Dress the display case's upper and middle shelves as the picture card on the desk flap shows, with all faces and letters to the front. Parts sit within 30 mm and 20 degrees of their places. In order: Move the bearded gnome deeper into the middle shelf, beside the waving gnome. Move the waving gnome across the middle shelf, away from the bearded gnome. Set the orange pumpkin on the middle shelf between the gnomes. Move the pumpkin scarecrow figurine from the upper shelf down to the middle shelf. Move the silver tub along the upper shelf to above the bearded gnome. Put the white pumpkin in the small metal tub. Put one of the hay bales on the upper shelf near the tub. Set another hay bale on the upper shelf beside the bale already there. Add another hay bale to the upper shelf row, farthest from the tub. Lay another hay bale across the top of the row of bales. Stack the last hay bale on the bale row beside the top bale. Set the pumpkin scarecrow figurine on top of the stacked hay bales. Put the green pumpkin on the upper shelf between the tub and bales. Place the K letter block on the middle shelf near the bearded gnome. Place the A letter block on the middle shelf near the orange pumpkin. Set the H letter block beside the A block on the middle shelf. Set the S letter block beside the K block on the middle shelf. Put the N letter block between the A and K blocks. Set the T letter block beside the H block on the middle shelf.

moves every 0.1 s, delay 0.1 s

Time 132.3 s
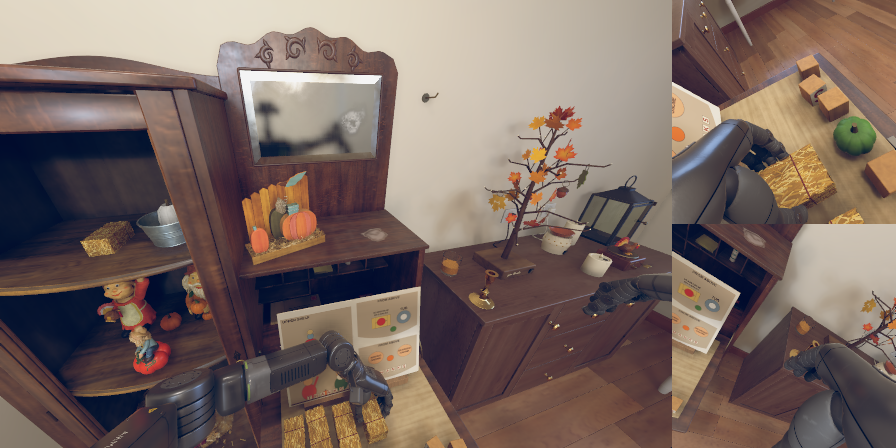C526 R605569301500600500494500600096t515488623i521606624m504606625r487607622l472604602e635547209 L524674327495596472403488477046t516484624i521423625m504423625r487423621l472425609e435610301

hold
hold
L499499500
hold
L499497500
L497489500500497499500
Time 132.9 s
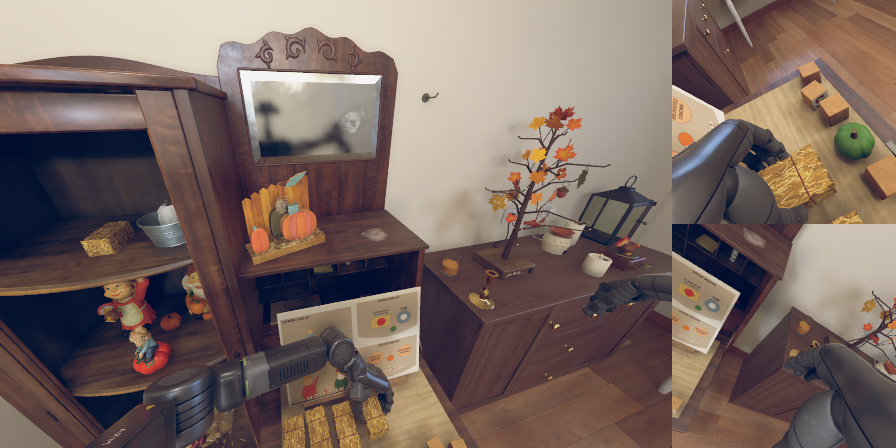C526 R605569301500600500494500600096t515488623i521606624m504606625r487607622l472604602e635547209 L524672327495596472403488477046t516484625i521423625m504423625r487423621l472425609e435609302

L494478500500492498500
L486466500500487498500
L478457499500484498500
L468453499500481498500e455483497
L462453498500480499500
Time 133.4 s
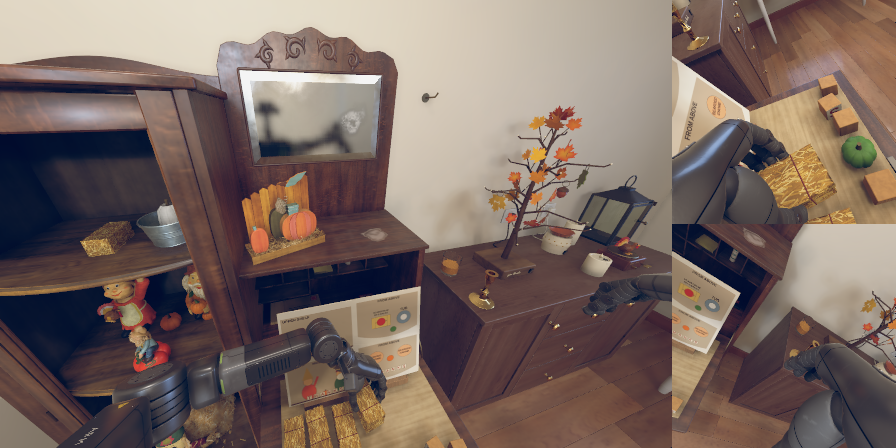C526 R605569301500600500494500600096t515488623i521606624m504606625r487607622l472604602e634547209 L518657327503596472409491460046t516484625i521423625m504423625r487423621l472425609e425606301

L458455498501479500500
L456455498501479500500
L454458498501479500500t498485497r500502500
L454459499501480501500
L455460499501480501500
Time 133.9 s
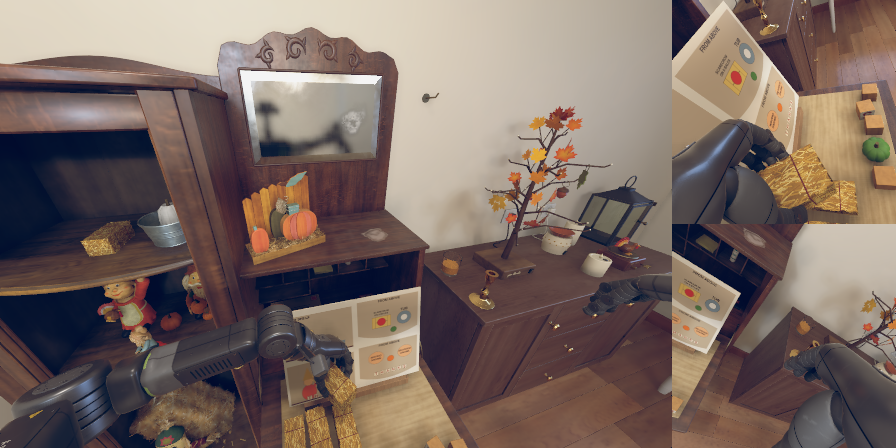C526 R605569301500600500494500600096t515488623i521606624m504606625r487607622l472604602e635547209 L496634326513597478431493428046t515484624i521423625m504423625r487423621l472425609e398595294

L455460500501480501500
L455461500502479501500
L455462500503479502500
L457463500503480502500
L457462501502480502500
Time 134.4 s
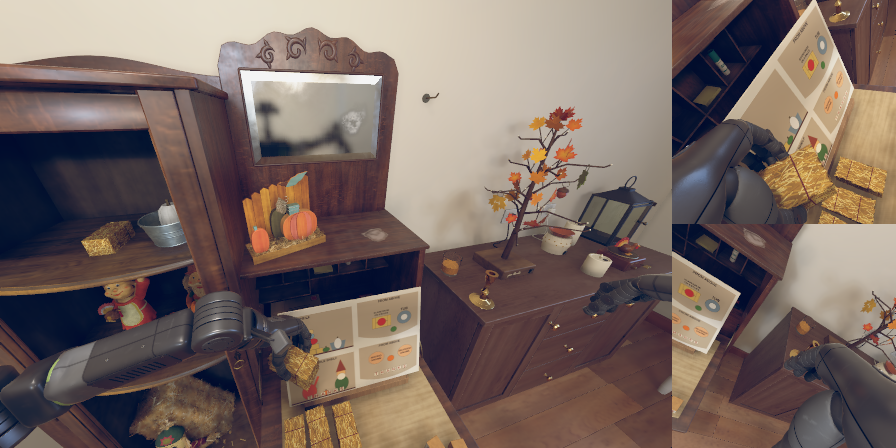C526 R605569301500600500494500600096t515488623i521606624m504606625r487607622l472604602e635547209 L477617326517598487457495410046t515484624i521423625m504423625r487423621l472425609e386586287

L458463501503480502500
L458464501503479502500
L458464502504479501500
L457464502504479501500
L457465502504480501500e484476477
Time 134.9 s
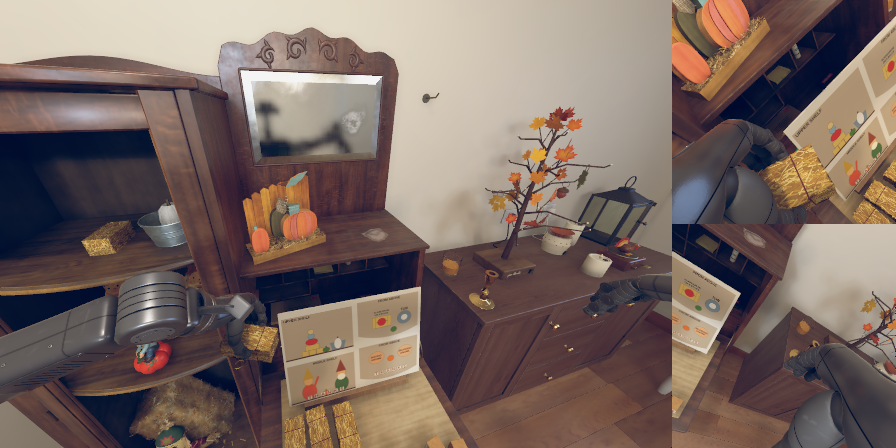C526 R605569301500600500494500600096t515488623i521606624m504606625r487607622l472604602e635547209 L454598327517598500495501400046t515484624i521423625m504423625r487423621l472425609e373573275

L458466502504480500500e484477475
L458467503505480500500
L457468503506480500500
L456469503506480499500
L456470504507481499500
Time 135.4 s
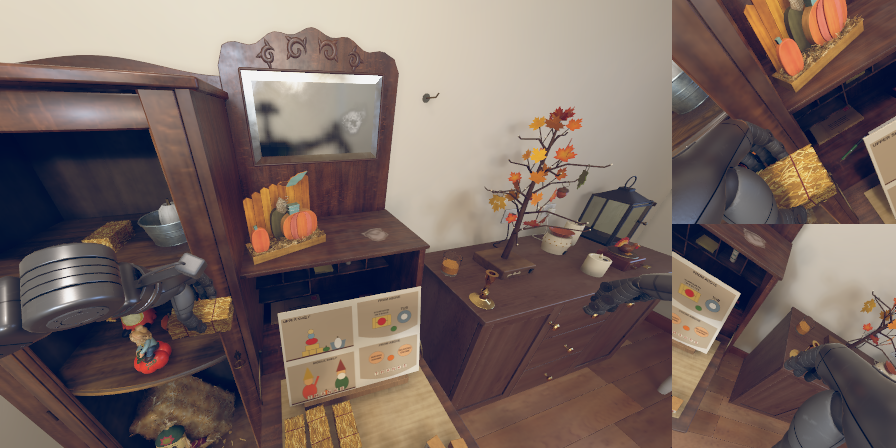C526 R605569301500600500494500600096t515488623i521606624m504606625r487607622l472604602e635547210 L436583329516598513525509404046t515484624i521423625m504423625r487423621l472425609e368564265

L457471504508481498500
L456472505509481498500
L456474505509481498500
L457475506508481499500
L459477506508481499500
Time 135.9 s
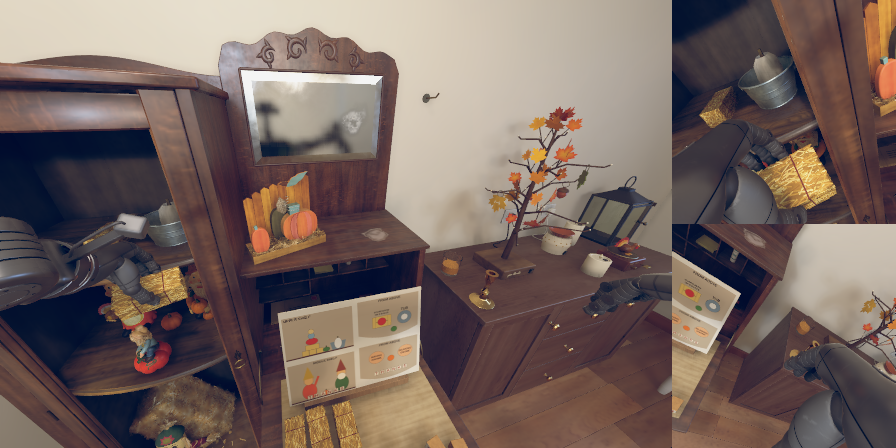C526 R605569302500600500494500600096t515488623i521606624m504606625r487607622l472604602e635547210 L414569331512594531554520419046t515484624i521423625m504423625r487423621l472425609e364558251

L459479508509482499500
L459480509509482499500
L459481510508481499500
L459482512508480499500
L460485514508480500500t500486498l499501500
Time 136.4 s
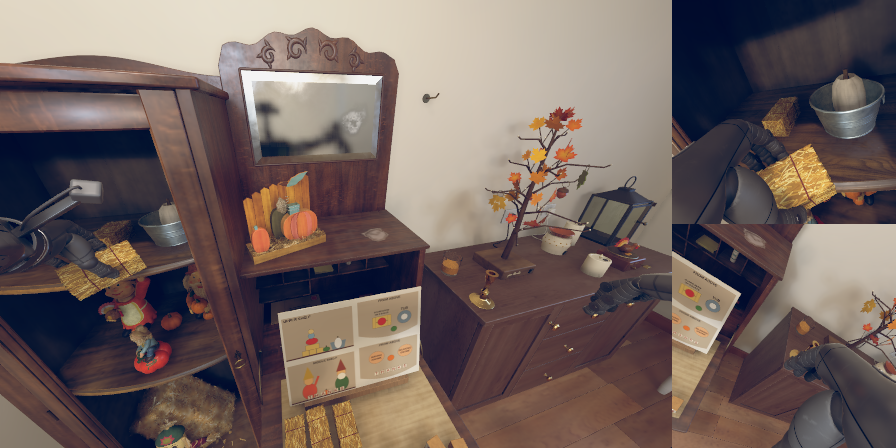C526 R605569302500600500494500600096t515488623i521606624m504606625r487607622l472604602e635547210 L394559335502588547577528443046t515484624i521423625m504423625r487423621l472425609e364556245

L460486517507480500500
L460488519506480500500
L460489521505480500500
L461491523505479500500
L461493526504479499500e508507535
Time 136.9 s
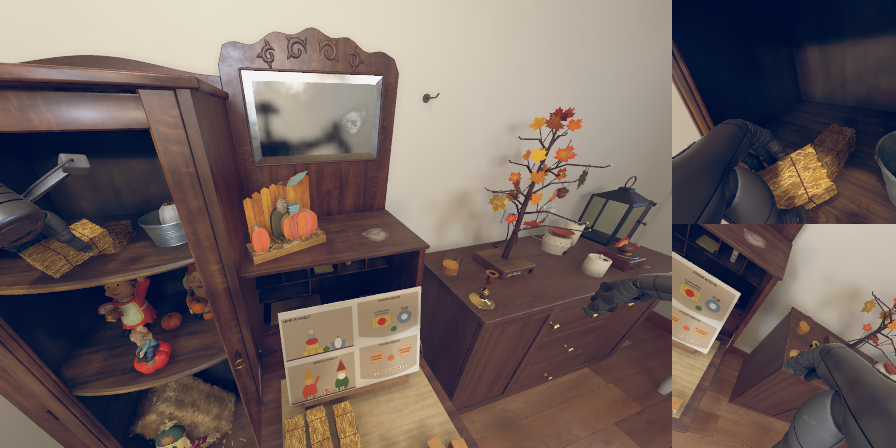C526 R605569302500600500494500600096t515488623i521606624m504606625r487607622l472604602e635547210 L371552345483583554592532479046t515484624i521423625m504423625r487423621l471425609e365560256

L462496528502479498500
L465497528501481498500
L470500527499484497500
L473501525498486496500
L475502524498487495500
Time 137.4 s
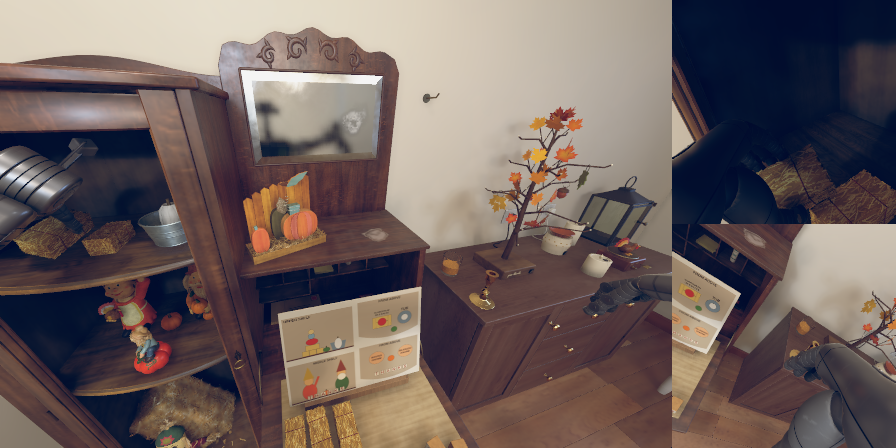C526 R605569301500600500494500600096t515488623i521606624m504606625r487607622l472604602e635547209 L356551356473583548596528506046t515484624i521423625m504423625r487423621l471425609e370562270

L475505524497488492500
L475507524495489489500
L477510522494492486500
L481512519493494484500
L486514514494497482500
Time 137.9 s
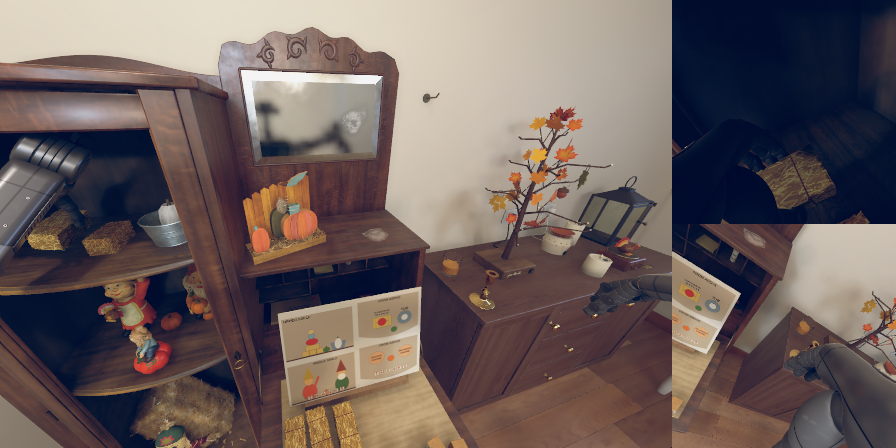C526 R605569301500600500494500600096t515488623i521606624m504606625r487607622l472604602e635547209 L343556367483592535597509522046t515484624i521423625m504423625r487423621l471425609e383557290

L490514510494499481500
L494514505495500484500
L497514502497501489500
L499513500499500495500
L500511500500500498500
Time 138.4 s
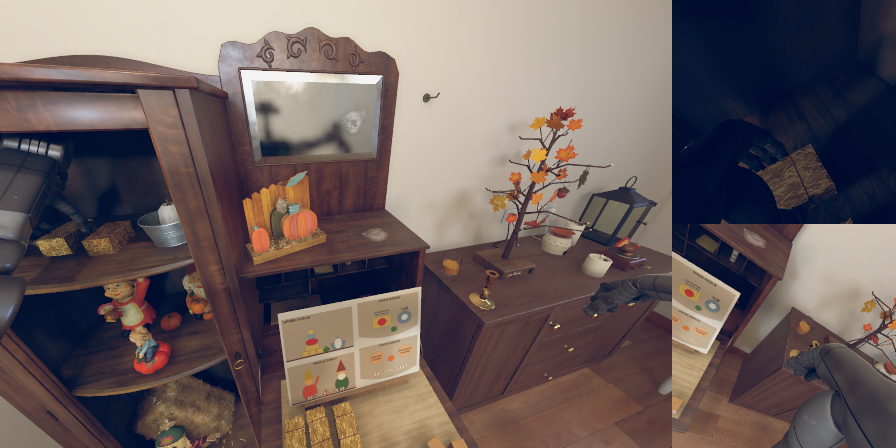C526 R605569301500600500494500600096t515488623i521606624m504606625r487607622l472604602e635547209 L341564370505596528597489523046t515484624i521423625m504423625r487423621l471425609e389551296

L500506500
Lt499486498i501508499m500504499l501501500
L500500499
hold
hold
Lt499492499i500504499m500502499r500501500
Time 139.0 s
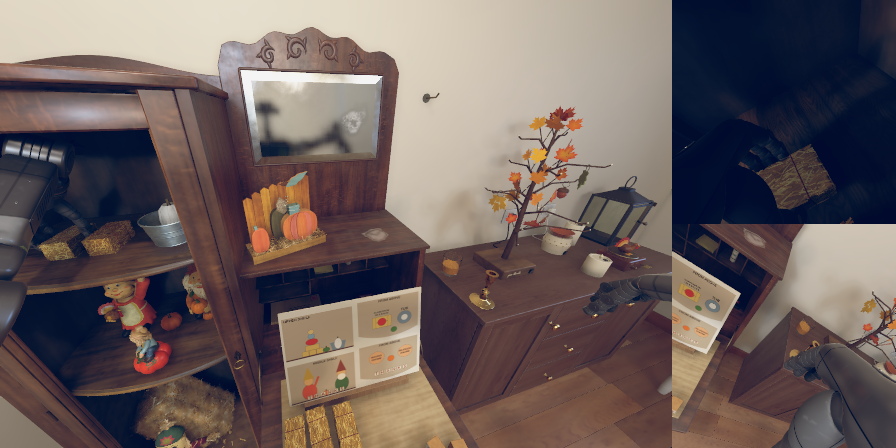C526 R605569301500600500494500600096t515488623i521606624m504606625r487607622l472604602e635547209 L341565370505596528597488523046t515484624i522423625m504423625r487423621l472425609e389552296

L500500500t500499500i499500500m500500501r499500500l499500500
Lt500501500i500499500m500499500r500499500l500499500
Lt500501500i500498500m500498500r500498500l500498500
Lt500501500i500497500m500497500r500497500l500497500
Lt500502500i500497500m500497500r500497500l500496500
Lt500505500i500495500m500496500r500495500l501494500
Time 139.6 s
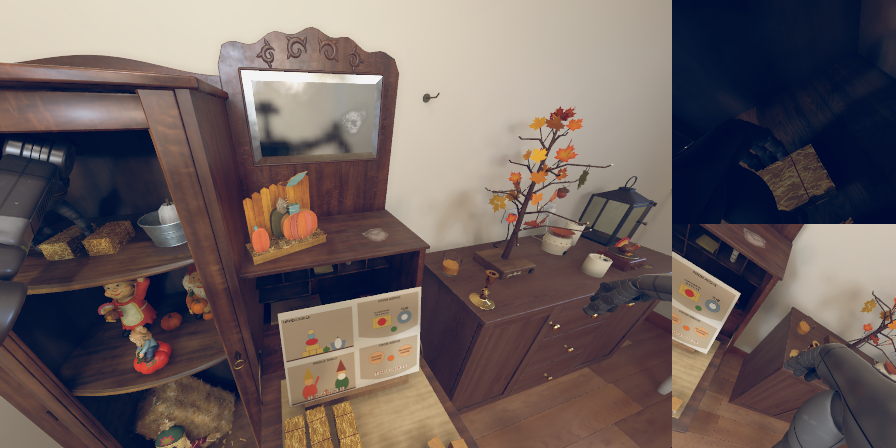C526 R605569301500600500494500600096t515488623i521606624m504606625r487607622l472604602e635547209 L341566370505596528597488523052t515487624i521420625m504419625r487420621l472422609e389552296

Lt500504500
Ll500496500
Ll500496500
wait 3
L500498500
L500495500501501497500
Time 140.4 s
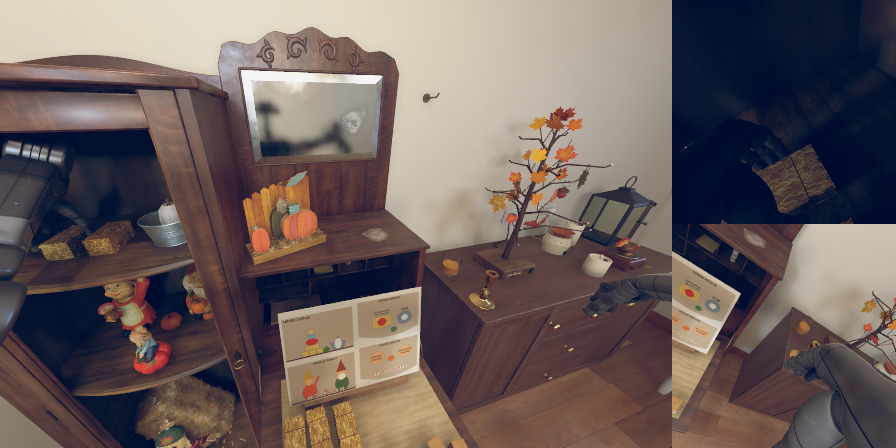C526 R605569301500600500494500600096t515488623i521606624m504606625r487607622l472604602e635547209 L341566370505596528597488523059t515491624i521416625m504417625r487416621l473413609e389552296

L499489499502502493500
L502487500502503491500
L508489502502502493500
L515494504501501496500
L520497505
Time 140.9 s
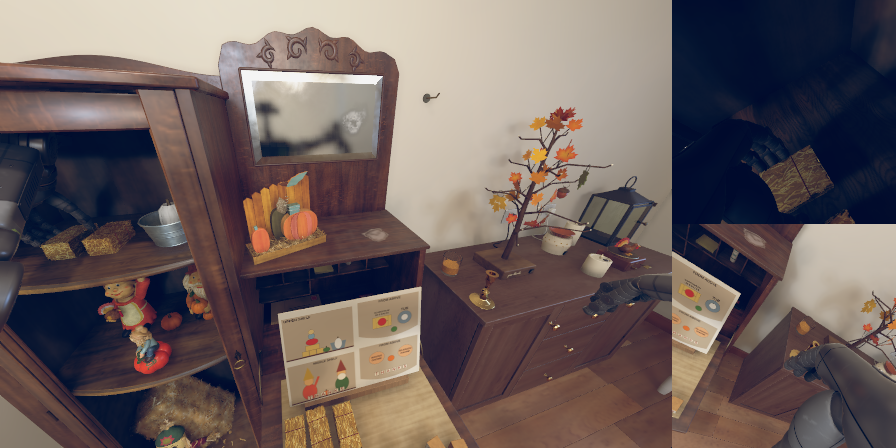C526 R605569301500600500494500600096t515488623i521606624m504606625r487607622l472604602e635547209 L343561370516594530595478520059t515491624i521416625m504417625r487416621l473413609e392546297

L515497502
L502495497
L491492490
L487492486
L490493487
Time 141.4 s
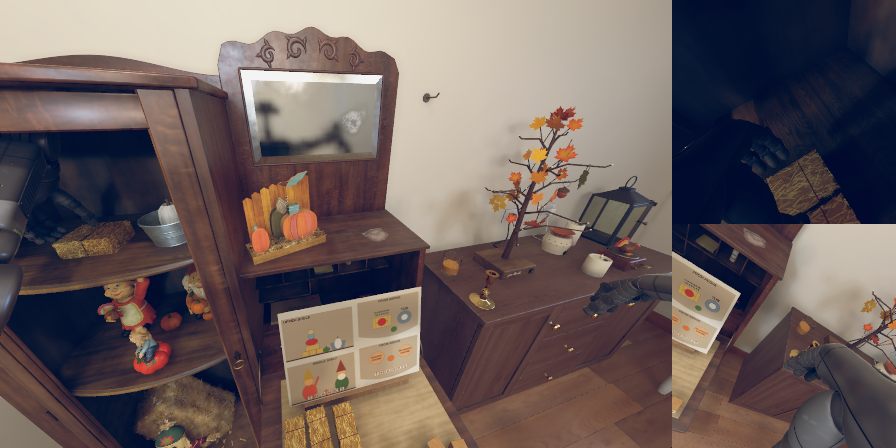C526 R605569301500600500494500600096t515488623i521606624m504606625r487607622l472604602e635547209 L345559369517594530595477519059t515491624i521416625m504417625r487416621l473413609e391547297

L495496493
hold
hold
hold
hold
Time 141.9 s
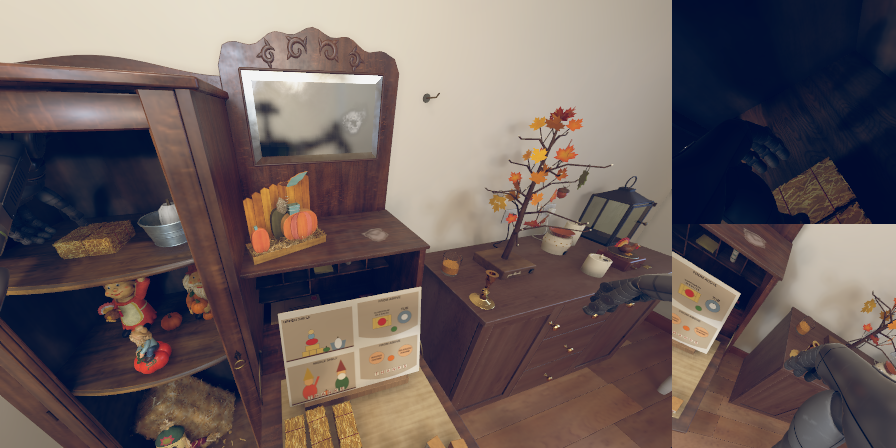C526 R605569301500600500494500600096t515488623i521606624m504606625r487607622l472604602e635547209 L343558367517594530595477519059t515491624i521416625m504417625r487416621l473413609e389547295

hold
L501500499
hold
hold
hold
L501498499501499504500
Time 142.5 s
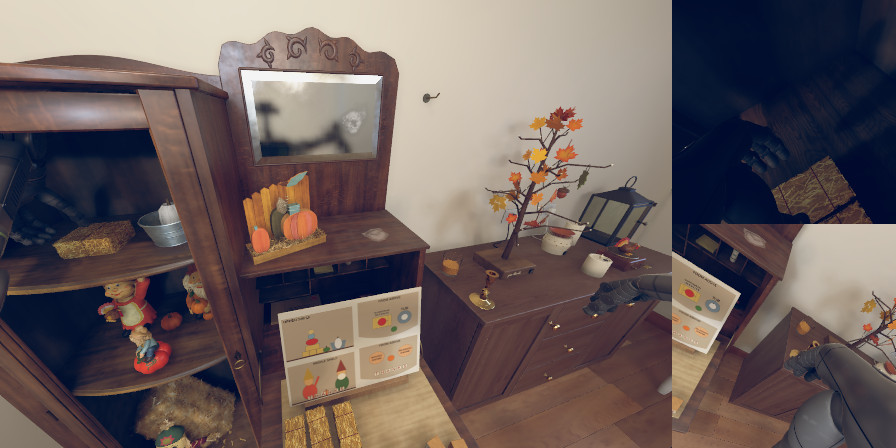C526 R605569301500600500494500600096t515488623i521606624m504606625r487607622l472604602e635547209 L343558367517594530595477520059t515491624i521416625m504417625r487416621l473413609e389547295

L503498498502499509500e488515491
L505498496503498514500
L507498493504499517500
L510496489506500519500
L514496485507501519500
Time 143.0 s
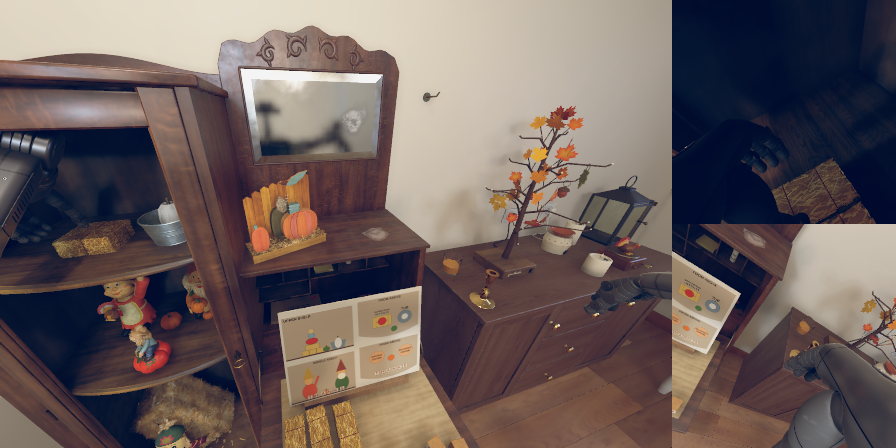C526 R605568301500600500494500600096t515488623i521606624m504606625r487607622l472604602e635547209 L345557365497594535598495521059t515491624i521416625m504417625r487416621l473413609e383554290

L519495481509503517500
L523496476511505515500
L528497471512507513500
L533499467512509510500e476501447
L539502464509511506500
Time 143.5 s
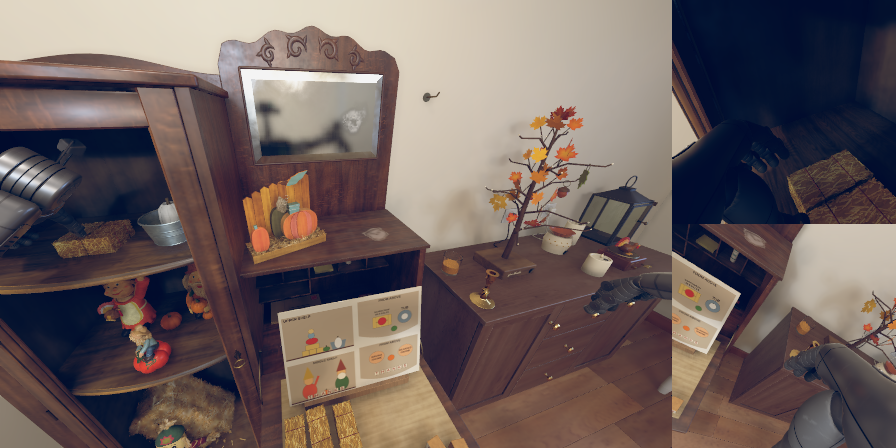C526 R605569301500600500494500600096t515488623i521606624m504606625r487607622l472604602e635547209 L356556353475581554597520514059t515491624i521416625m504417625r487416621l473413609e370564268

L543506463507512502500
L546513465503513499500
L547517468499512496500
L546522473495511494500
L544525478494510493500
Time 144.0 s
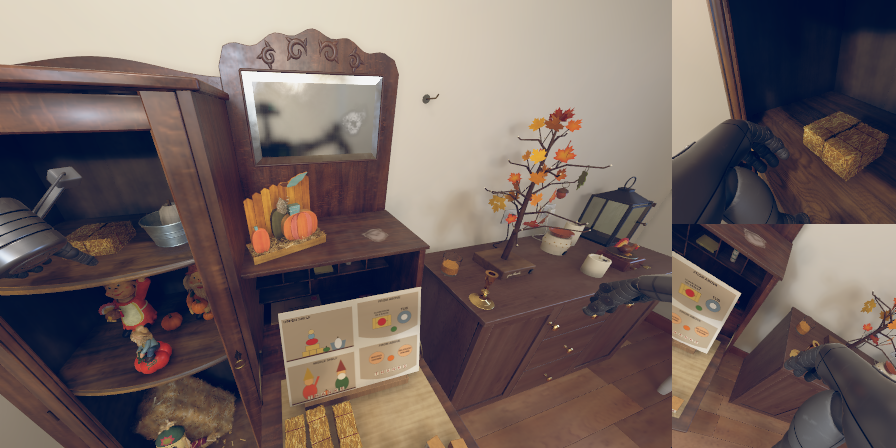C526 R605569302500600500494500600096t515488623i521606624m504606625r487607622l472604602e635547210 L376561338485577562598520498059t515491624i521416625m504417625r487416621l473413609e364559251

L539526484493508493500
L534525488494507494500
L531526492494505494500
L529527494494505493500
L531532496495504493500
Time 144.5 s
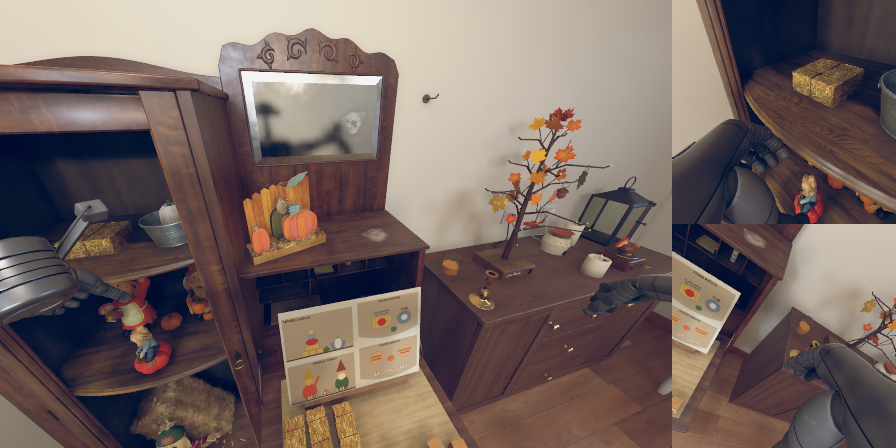C526 R605569302500600500494500600096t515488623i521606624m504606625r487607622l472604602e635547210 L394575330500584555598509485059t515491624i521416625m504417625r487416621l473413609e364558248

L533538498496504492500
L534544501497503492500
L533546505499503491500
L532549508501502492500
L531551509502501492500e507523519
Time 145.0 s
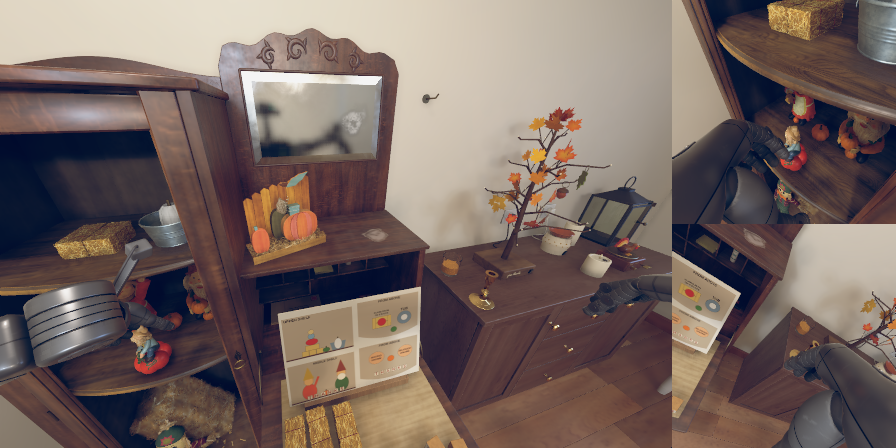C526 R605569302500600500494500600096t515488623i521606624m504606625r487607622l472604602e635547209 L410595329515585551598495480059t515491624i521416625m504417625r487416621l473413609e365564255

L530551509504499493500
L529551509505498494500
L530552508506498495500
L530551506506498496500
L532551503507496496500
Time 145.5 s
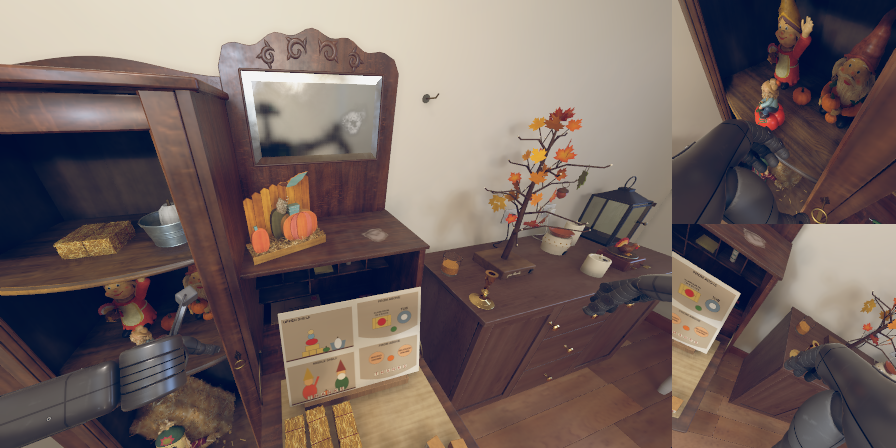C526 R605569302500600500494500600096t515488623i521606624m504606625r487607622l472604602e635547209 L426620333522579557597487481059t515491624i521416625m504417625r487416621l473413609e370579265

L534550500507495497500
L536547495506494499500e534555510
L537545491505494500500e541562500
L539543486505493501500e548567489
L540541482504491501500e555565480
